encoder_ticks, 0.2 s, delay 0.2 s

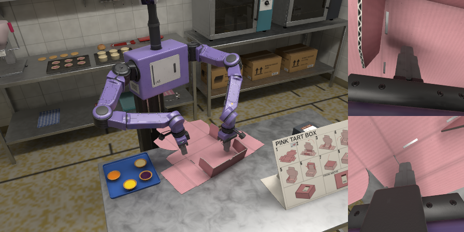R joints 65 50 95 111 -83 -86 16, 455 -138 911, 6 17 -98, 94 -35 0, 0. L joints 91 15 59 73 -58 -72 -107, 549 74 876, -2 0 -100, -2 -100 0, 0. Torso joints 840. Base. Camera 1356 -783 1838, -70 47 -54, 59 81 -7
2791,2621,3126,3314,1099,1073,2236,0,3081,2220,2717,2875,1385,1229,829,0,840,0,0,2048

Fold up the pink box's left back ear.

2795,2645,3132,3318,1173,993,1883,0,3046,2202,2714,2830,1365,1252,807,0,840,0,0,2048
